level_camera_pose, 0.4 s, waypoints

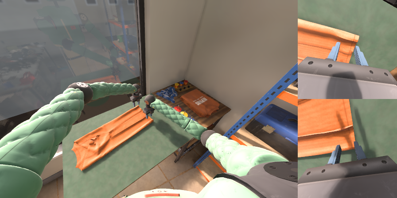R 1 812 613, -4 100 -4, 76 5 65, 40. L -131 807 762, -4 100 -3, 76 6 64, 43. Base. Head -12 43. Camera 879, 0 69 72, 100 0 0
R500703403496600496576505565040 L467702440496600497576506564043 B500500500 E500500

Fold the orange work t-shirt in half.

R501707403496600496576505564044 L468707441496600497576505564043
